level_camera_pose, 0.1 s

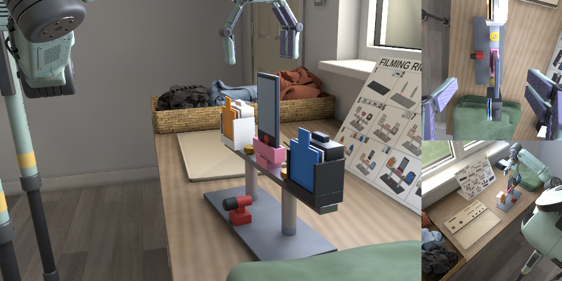R 82 62 692, 1 100 1, 94 -1 34, 99. Base. Camera 376, -1 29 96, 100 5 0
R521516423501600501594499534099 B500500500

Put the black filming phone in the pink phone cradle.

R510515428501600501594499534099
